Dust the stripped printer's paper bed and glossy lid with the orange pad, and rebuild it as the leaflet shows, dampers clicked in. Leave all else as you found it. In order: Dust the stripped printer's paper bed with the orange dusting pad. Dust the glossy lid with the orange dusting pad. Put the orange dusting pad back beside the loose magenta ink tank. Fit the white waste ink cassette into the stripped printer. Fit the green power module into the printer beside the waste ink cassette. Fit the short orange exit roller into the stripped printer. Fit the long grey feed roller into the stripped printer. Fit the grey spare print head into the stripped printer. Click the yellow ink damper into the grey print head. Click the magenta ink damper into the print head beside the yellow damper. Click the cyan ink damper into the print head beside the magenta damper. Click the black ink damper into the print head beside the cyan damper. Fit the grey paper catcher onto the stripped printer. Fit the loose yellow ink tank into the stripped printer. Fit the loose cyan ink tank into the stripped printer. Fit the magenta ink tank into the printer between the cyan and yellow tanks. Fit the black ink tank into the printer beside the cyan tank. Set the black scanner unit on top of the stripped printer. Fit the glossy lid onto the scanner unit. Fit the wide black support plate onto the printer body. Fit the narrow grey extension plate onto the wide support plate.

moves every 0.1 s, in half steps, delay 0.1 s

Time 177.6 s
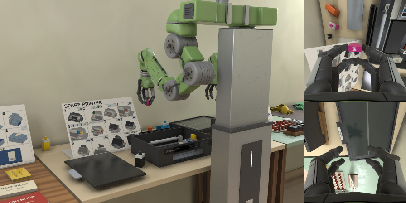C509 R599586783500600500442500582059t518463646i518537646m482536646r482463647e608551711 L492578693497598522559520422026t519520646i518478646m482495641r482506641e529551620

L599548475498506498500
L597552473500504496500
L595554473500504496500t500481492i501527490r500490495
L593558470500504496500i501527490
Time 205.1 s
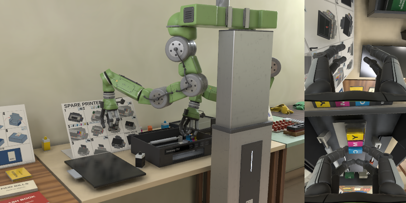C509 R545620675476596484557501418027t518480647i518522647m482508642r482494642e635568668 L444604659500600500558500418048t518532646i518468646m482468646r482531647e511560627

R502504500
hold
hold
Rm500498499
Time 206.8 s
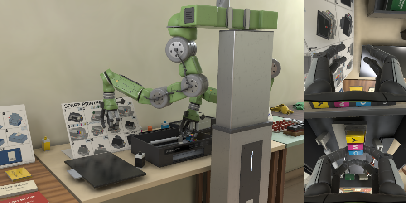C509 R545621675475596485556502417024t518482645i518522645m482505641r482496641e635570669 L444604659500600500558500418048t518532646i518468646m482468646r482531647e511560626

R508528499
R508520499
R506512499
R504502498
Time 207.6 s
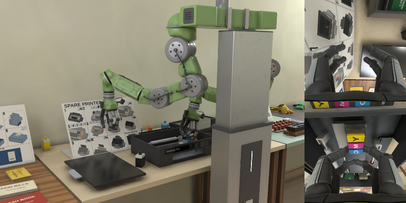C509 R545620675476596484557501418025t519482645i518522646m482505641r482496640e635570669 L444604660500600500558500418048t518532646i518468646m482468646r482531647e511560627

R502496498t500536479i500448466m500468476r500532476
hold
hold
Re492530503
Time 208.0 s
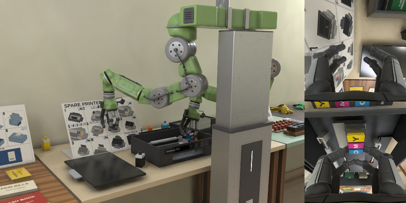C509 R545619675476596484557501418025t519482645i518522646m482505641r482496641e635569668 L444604659500600500558500418048t518532646i518468646m482468646r482531647e511560627

Rt500535480i500449467m500468477r500531477e492530503
hold
hold
Rt500534482i500451470m500470479r500530479
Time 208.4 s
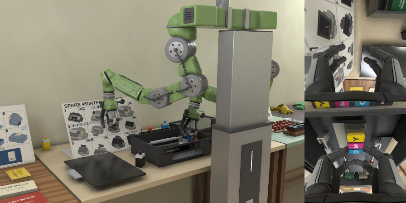C509 R545619675476596484557501418025t519482645i518522646m482505641r482496641e635571669 L444604659500600500558500418048t518532646i518468646m482468646r482531647e511560627

R502504500t500517493i500473489m500484491r500516491
R502510500t500500499i500499500m500499500r500501500
Rt500499500i500501500m500501500r500499500
Rt500499500i500501500m500501500
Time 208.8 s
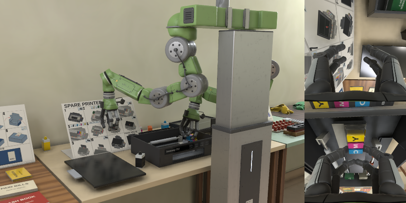C509 R545620675476596484557500418028t519479646i518523646m482507642r482495642e635571668 L444604659500600500558500418048t518532646i518468646m482468646r482531647e511560627

Rt500499500i500501500m500501500r500499500
Rt500498500i500502500m500502500r500498500
Rt500491500i500509500m500515503r500483503
Rt500489501i500510500m500519504r500479504
R500500498t500493500i500506500m500518503r500481503
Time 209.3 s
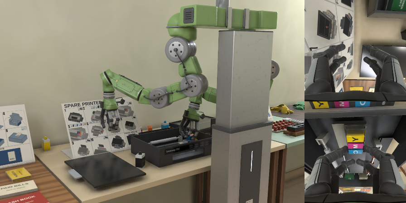C509 R545620675476596484557501418041t519473646i518529647m482516644r482485643e635571668 L444604659500600500558500418048t518532646i518468646m482468646r482531647e511560627

Rt500498500i500501500m500511502r500489502
Ri500498500m500506501r500494501
hold
hold
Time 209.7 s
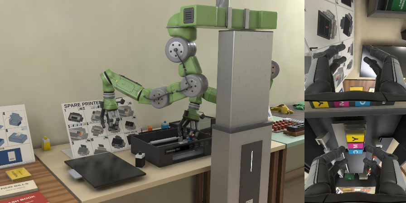C509 R545620675476596484557501418048t519468646i518532647m482530646r482470646e635571669 L444604659500600500558500418048t518532646i518468646m482468646r482531647e511560627

Rm500501500
Rr500499500
R502500500
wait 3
R504488500 L502486500r500501500
R508474503 L500472504502502502500
R510458505 L495450514501510506500
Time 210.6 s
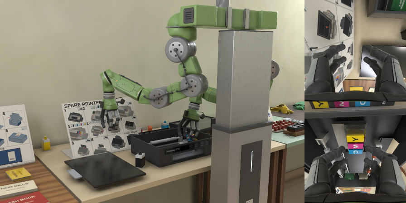C509 R545619675476596484557501418047t519468646i518532647m482531646r482469646e635571668 L444602660500600500558500418048t518532646i518468646m482468646r482531647e511558627

R510454505 L487434527503516510500
R503460506 L480420542505524514500
R499474514 L475416552504530518500
R490480539502500498500 L473414556502532520500
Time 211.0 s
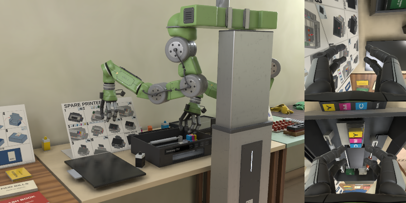C509 R546611676476596484557501418047t519468646i518532647m482531646r482469646e634569668 L441589666492600503546506412048t518532646i518468646m482468646r482532647e508553630

R484480569502500496500 L473414556502532520500e471480531
R477478592503500494500 L475416556502532520500
R474482604505500494500 L475418556502532520500
R474484610505500494500 L475418554500530520500
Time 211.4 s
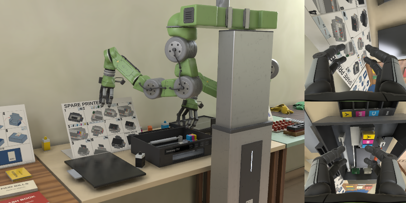C509 R543607691478597485557500418047t519468646i518532647m482531646r482469646e621567669 L435571678480598508523513404048t518532646i518468646m482468646r482532647e502548637

R476484612505500494500 L475418552500530522500
R478484612507500495500e455492528 L475420552500530522500e481466532
R482486613507500495500e428498558 L477424550500530524500e485464531
R492486614505500494500e434496562 L480430544498528522500e485472529
